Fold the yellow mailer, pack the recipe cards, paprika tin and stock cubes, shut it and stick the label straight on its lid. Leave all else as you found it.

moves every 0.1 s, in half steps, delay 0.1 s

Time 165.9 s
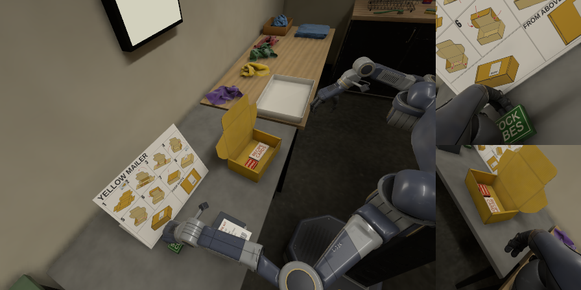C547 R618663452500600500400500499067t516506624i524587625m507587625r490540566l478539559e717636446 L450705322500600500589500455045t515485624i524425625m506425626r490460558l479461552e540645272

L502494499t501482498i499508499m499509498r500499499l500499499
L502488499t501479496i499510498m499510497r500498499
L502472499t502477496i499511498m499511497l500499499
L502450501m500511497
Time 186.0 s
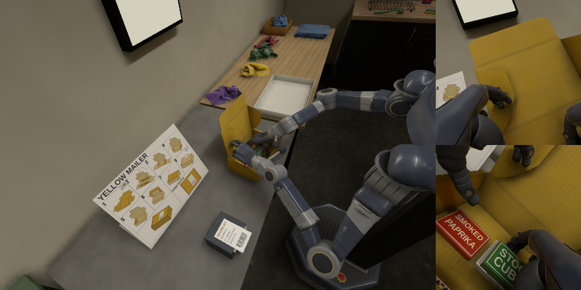C547 R539705426497600498408498539083t515498624i524596626m506596625r490540566l478539559e626657467 L514681409474573563565562456083t515503624i526404625m506405625r490459566l479461560e573683296

hold
Rt501500501 Lm500497500
Rt501494500i500506500m501517500 L506500492499500496500t500505500i499494500m500491501
R503520503t501489498i500509499m501522498 L526498469497502489500t500509499i499491499m500484500
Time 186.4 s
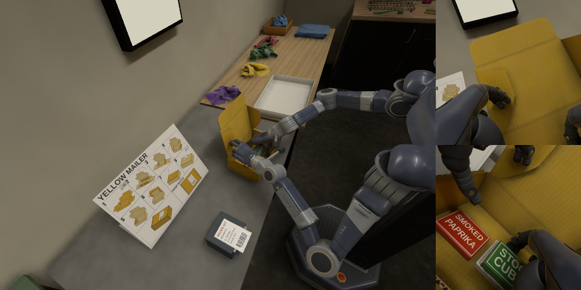C547 R539705426497600498408498539085t515498625i524596626m506598625r490540566l478539559e626657467 L514681409474573564565562456084t515503624i524403625m506405625r490459566l479461560e573683295

R505508503t500487497i500508499m501521498e501496502 L538492447495504483500i499492499m500484500
R503486503497498497500t500489497m500518498e500484508 L531490430493506477500i500493497m500491499
R498452501496496499500t500493497 L515484426490506474500i500495498m500501500
R503420495491494505500t499500500m499491502 L500474431490506474500i500496498m500505500
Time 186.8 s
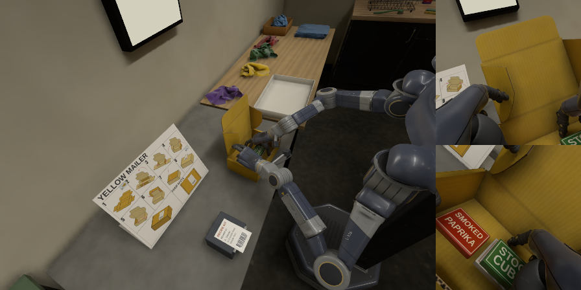C547 R538703427498600497407500538096t516484622i524604625m507620624r490540566l478539559e626654468 L520679397486578561572550452096t515512623i523395624m507388625r490459566l479461560e573671280

R514408490488494510500t499503501m499489501 L500458450488504483500i501498499
R530412489489496512500m500488501e520476523 L518434482484498501500i501499500e464430486
R549424489491500511500t500503501 L537418512481494514500e452454514
R579442491495508510500 L543412525484492522500e443462532
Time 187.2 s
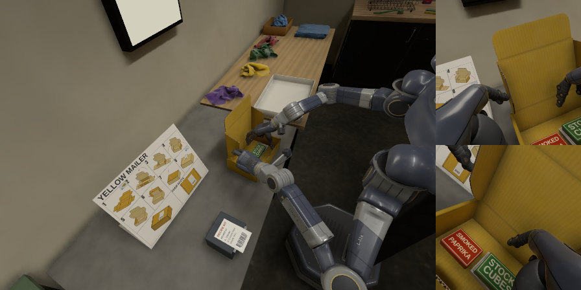C547 R541686425492599490406496535096t515487623i524604625m506609625r490540566l478539559e629651472 L521671388493584554575540447096t515512623i523396625m506393625r490459566l479461560e568656274

R596456498495512510500 L541418533488490529500e437470546
R591466512488512510500 L540432544498488534500e439492567
R574478538478508509500 L538442556508486539500e440512587
R549492573464500507500 L535446562513484542500e441518603
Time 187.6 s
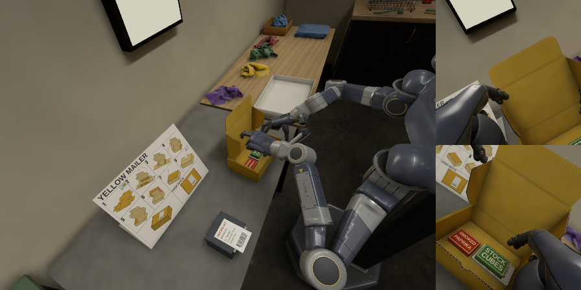C547 R558676424483597485410491542096t515488623i524604625m507607625r490540566l478539559e641651479 L529654395472584546570551449096t515512623i524394624m506393625r490459566l479461560e556651283

R531502597456496505500 L532448565513484542500e445512615
R524502608452494508500 L524456572514486540500e456508618
R517504604455494509500 L511468578513488536500e467504612
R498512590463496509500 L496478585511492530500e481502602
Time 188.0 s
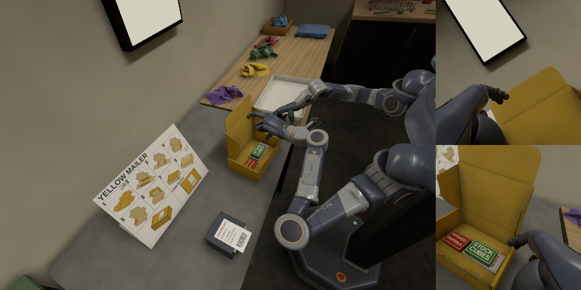C547 R566675442479587456409499542096t515488623i524604625m507607625r490540566l478539559e668662481 L534642409444567549556574463096t515512623i524394624m506393625r490459566l479461560e544653307

R469524572473498506500 L485484590512494528500e490502593
R438538552 L481488591512494526500e495498589
R420548532 L484490578511494522500e499496573
R422548517500500500500 L491494540
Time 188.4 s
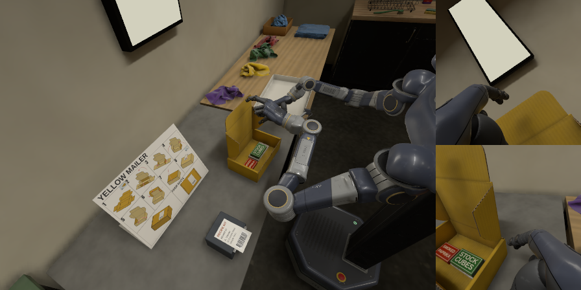C547 R560679458476575439408503540096t515488623i524604625m507607625r490540566l478539559e670667478 L531637429428549550540587473096t515512623i524394624m506393625r490459566l479461560e541653329

R435548501
R452548479
R470540469 L503498495
R486522481
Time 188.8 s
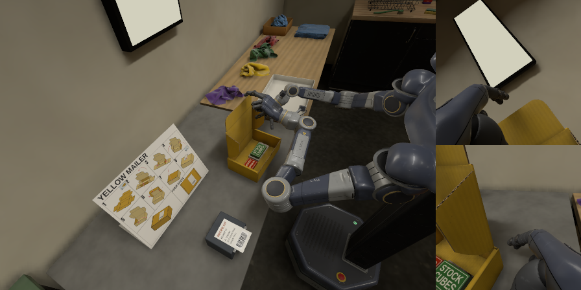C547 R545690460477575438408504539096t515488623i524604625m507607625r490540566l478539559e659668476 L530636435425544550536590476096t515512623i524394624m506393625r490459566l479461560e541652334

hold
hold
hold
hold
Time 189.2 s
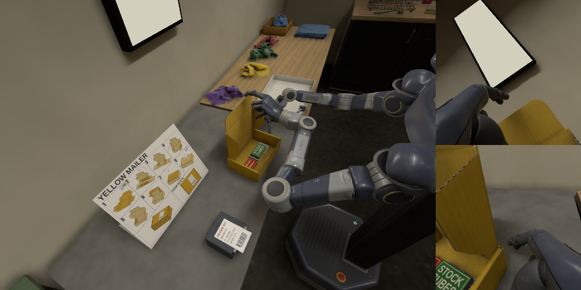C547 R543693458476575438408503540096t515488623i524604625m507607625r490540566l478539559e657670475 L530636435425544550536590476096t515512623i524394624m506393625r490459566l479461560e541652334

hold
R503498495 L501500496
L500500494
hold
L501498498
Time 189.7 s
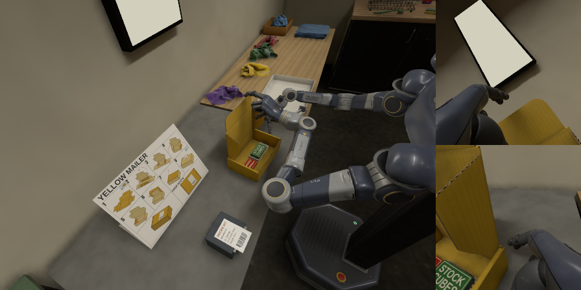C547 R544693457476575439408503540096t515488623i524604625m507607625r490540566l478539559e657670475 L530637434425544550536590476096t515512623i524394624m506393625r490459566l479461560e541653333

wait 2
R503500497 L498502501
R503502491 L481518512
R503504482 L465534523500502500500
R502506479 L474540516e503510495
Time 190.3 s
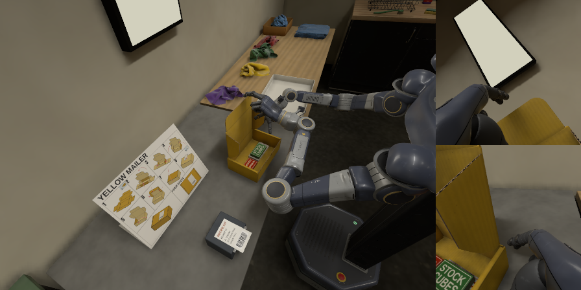C547 R544693457476575439408503540096t515488623i524604625m507607625r490540566l478539559e658670474 L528638436425544550536590476096t515512623i524394624m506393625r490459566l479461560e542653333

R502506479 L494536502
R504506478500502500500 L512528490
R504506478 L521524485i500502501
L528526481500500500500i499507503
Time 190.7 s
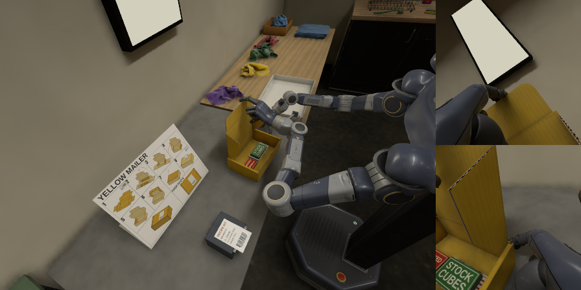C547 R544695452476575439409503540096t515488623i524605625m507607625r490540566l478539559e658672473 L525646437426543551536590476096t515512623i524389622m506393625r490459566l479461560e543656332

R502502491 L531534478500500500500i499510504
L529544479501500504500i499514506m500504501e509522487
Ri500498501 L526554482502500508500i499518508m500507502e511522486
L519566486505500509500i499523509m500510502e516528489
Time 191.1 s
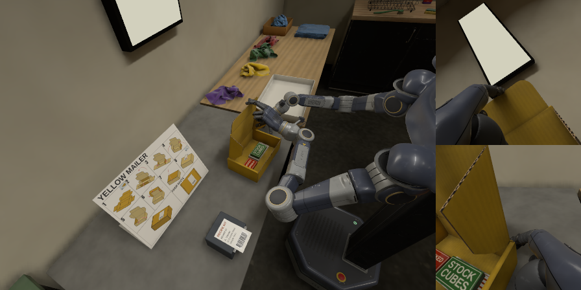C547 R545695451475575439409503541096t515488623i523608623m507607625r490540566l478539559e658672473 L533649432424536553530593480096t515512623i524380617m507386623r490459566l479461560e545661329

Ri501496501 L512576490505500509500i499527511m500514503e516532491
Ri501495502 L507570494505498509500i499529511m500514503e515530495
L508552493504498507500i499520506e513520500
Ri501497501 L510548493498500499500m499500500
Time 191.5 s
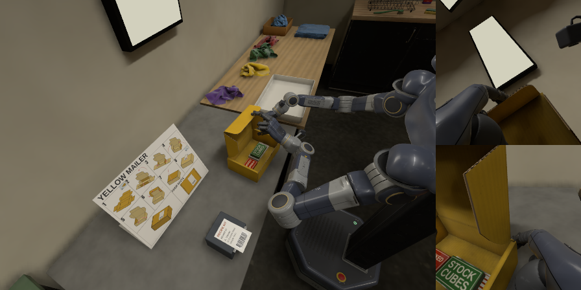C547 R544696451475575439409504541096t515488623i523606624m507607625r490540566l478539559e658672473 L536660430421527555523596485096t515512623i524399626m506397626r490459566l479461560e548666327

L505548496490500486500i500506501m500495499
L491546505482500474500i500503501
L481540512479500471500i501501500
L486524508485500479500i501500500m500498500
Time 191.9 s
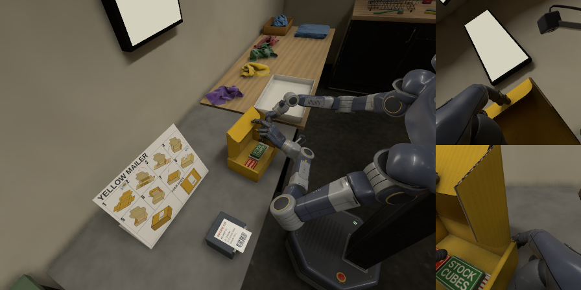C547 R544695451476575439409504541096t515488623i524605624m507607625r490540566l478539559e658672473 L536670430424537553530593480096t515512623i523403627m506395625r490459566l479461560e550669327

L497510503i501500500m500499500
L500502500i500499500
Li500499500
Li500498499
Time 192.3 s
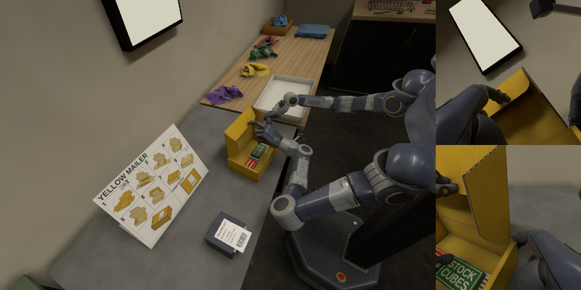C547 R544695451476575439409504541096t515488623i524605624m507607625r490540566l478539559e658672473 L534674431427546551538589474096t515512623i524399626m506393625r490459566l479461560e550669327

Ri501499500 L501500498t500499500i500501500m500503500
L517492487498500499500t500491501i500508500m500511500e497496497
R503500495 L538482472497500497500t500487501i500509499m500513500e497498490
R505498494i500499500 L548474465496500493500t500485501i500508499m500513500e501502489
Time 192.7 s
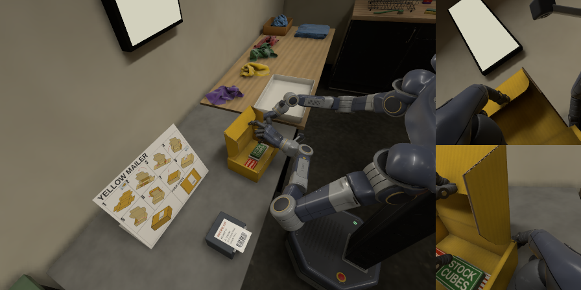C547 R544696451476575439409504541096t515488623i524605624m507607625r490540566l478539559e658672473 L536673430427547550539588473096t515509624i523400626m506396625r490459566l479461560e550669326

Ri500497501 L548466465492500488500t500487500i500509499m500513500e502502493
Ri500495502 L545454468489500484500t500487500i500512500m500512500e499498502
R500500500500502500500 L541446471486500481500t500494500i500511500m500511500e496496516
Ri500495501 L529440479485500477500t500495500i500505500m500505500e493492531
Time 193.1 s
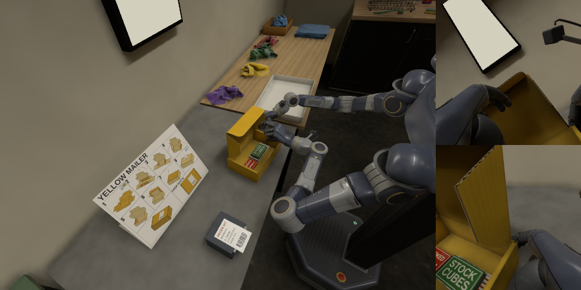C547 R545695450476575439409504541096t515488623i524602625m507607625r490540566l478539559e658672473 L547665422433557547547582467059t515490624i523416625m506415625r490459566l479461560e549669326

Ri499496501 L515432487485500477500t500499500m500500501e491482547
L498432501483500478500t500489499i500505500m500504499r500500498l500500499e487472554
Ri499497501 L479436513482500476500t500498500i500501500m500502500r500501500l500501500e485460555
Ri499498500 L465440521481500472500t501491499i500506500m500506499r500500499l500500499e482452551
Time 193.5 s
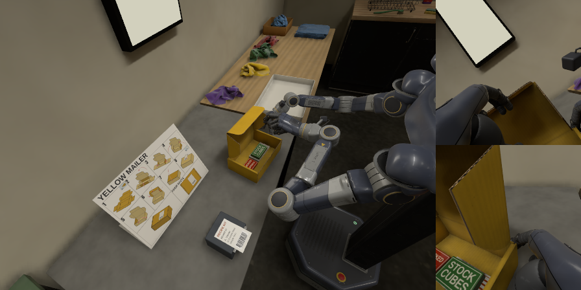C547 R544695450475575439409504541096t515488623i524599626m507607625r490540566l478539559e658673473 L550653420443572540559570459051t515486624i523420625m506419625r490459566l479461560e547666334

L457444525481500470500t500504500i500499500m500500501r500500501l500500501e483448549
L458454527477500465500t500503500e486442550
L460466527473500460500
L462474526470500457500m500499500
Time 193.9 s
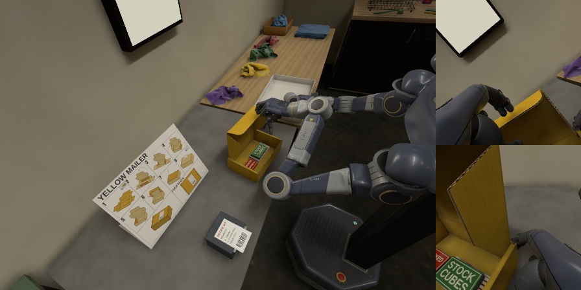C547 R544696450475575439409504541096t515488623i523597626m507607625r490540566l478539559e658673473 L541642426462588526573547449047t515484624i523422625m506422625r490460566l479461560e544654345

Ri500499500 L464476526470500455500l500500499
Ri500498501 L476482518478500469500
L493492504492500488500
Ri501504500
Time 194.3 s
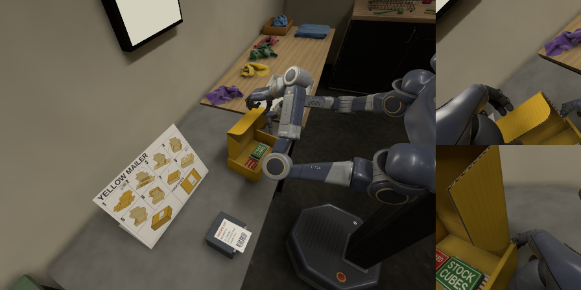C547 R544696451475575439409504541096t515488623i523597626m507607625r490540566l478539559e659673473 L535638430490599506581511443049t515485624i523421625m506421626r490460566l478461559e544642356

Ri501507498
Ri501508498
L499500498500500500500
L490504507490500488500
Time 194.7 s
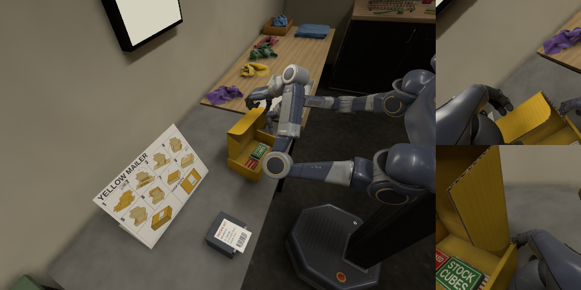C547 R545695450475575439409504541096t515488623i524603625m507607625r490540566l478539559e659673473 L535638430491599506581511443049t515485624i523421625m506421626r490460566l478461559e544642356

L472512519479502471500
L464520526474504462500
L464524526474504462500
L472528519481504472500
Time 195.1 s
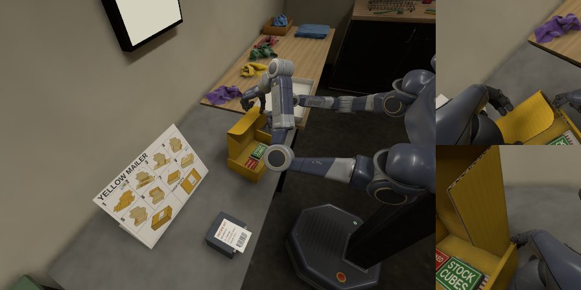C547 R544696450475575439409504541096t515488623i524606624m507607625r490540566l478539559e659673473 L530641434513599490580483442049t515485624i523421625m506421626r490460566l478461559e546634364

L483534512492502486500
L492536502497500497500
L499536498
L503534495496500495500e499514498
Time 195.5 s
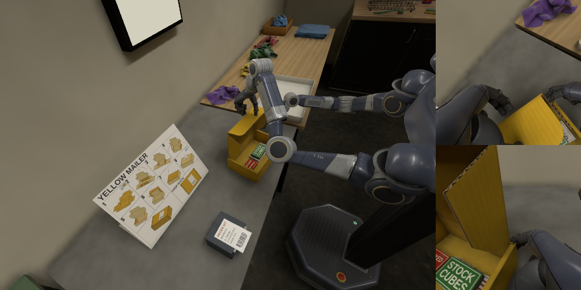C547 R545696450475575439409504541096t515488623i524606624m507607625r490540566l478539559e659673473 L527648436523596483577471443050t515486624i523421625m506421626r490460566l478461559e548634366

L505534494492500486500e501500504
L505526494492500488500
hold
hold
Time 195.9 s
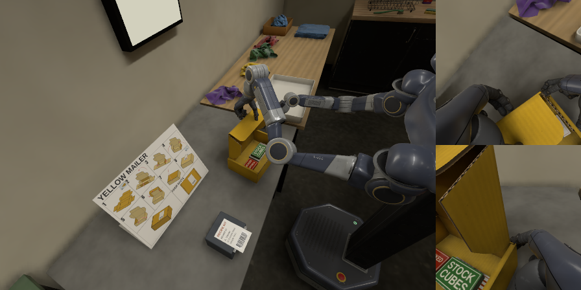C547 R544695451475575439409504541096t515488623i524606624m507607625r490540566l478539559e659673473 L527654436530593478574463444051t515487624i523421625m506421626r490460566l478461559e548636366

Lt499499501
hold
L510502493504500505500t499498501
L524508482508500514500
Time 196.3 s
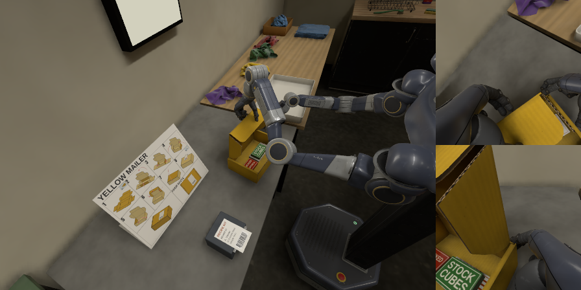C547 R545696450475575439409504541096t515488623i524606624m507607625r490540566l478539559e659673473 L528655435530593478574463444051t515487625i523421625m506421626r490460566l478461559e548636366

L533514471515500521500t500498500
L538518468520500525500t500498499
L544524466524500530500
L547532463526500536500t500499499
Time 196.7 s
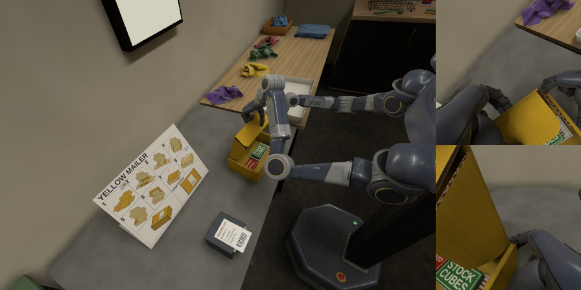C547 R545695450475575439409504541096t515488623i524606624m507607625r490540566l478539559e659673473 L534658430513599490579484441050t515486625i523421625m506421626r490460566l478461559e546647358

L547544463528500538500r499500500
L544552466530500539500t501498500r499500501
L539556470530500539500e529582424
L534558473530500537500r500500503e538578420
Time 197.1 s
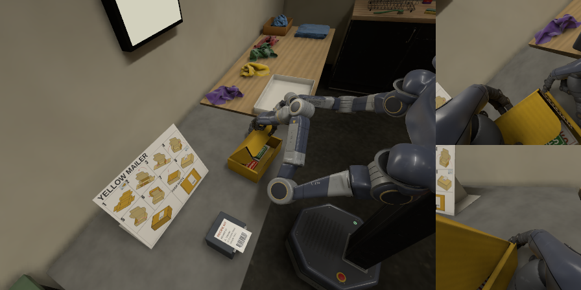C547 R545695450475575439409504541096t515488623i524606624m507607625r490540566l478539559e658673473 L543666424483598512578521441051t515487624i523421625m506421626r490460564l478461559e549664344

L526542482523500527500t500497500r500500503
L514518492r500500503
L506506498502502501500
L502504501t500496500r500500502
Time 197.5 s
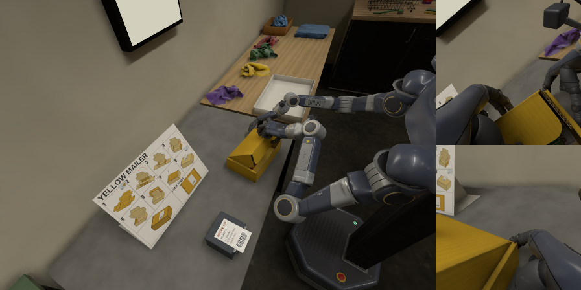C547 R544695450475575439409504541096t515488623i524606624m507607625r490540566l478539559e658673473 L547672421467591524573540445051t515487624i523421625m506421626r490460566l478461559e555676332

hold
hold
L502512499503500503500
L503524497510500512500
L507530494513500515500
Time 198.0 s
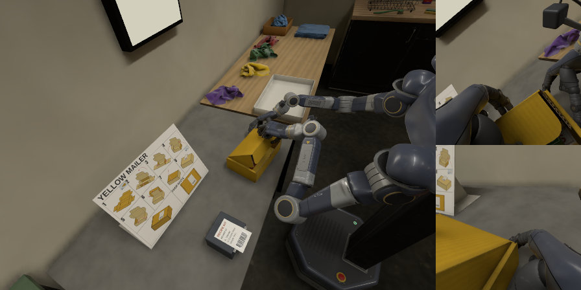C547 R544695450475575439409504541096t515488623i524607624m507607625r490540566l478539559e658673473 L547673421466591525573542446050t515486624i523421625m506420626r490460566l478461559e555677331

Ri500498500 L512532492511502516500
Ri500498501 L512530492
R501500498i500498501 L511528495499500496500t501497500r500499501
L507520496495500491500
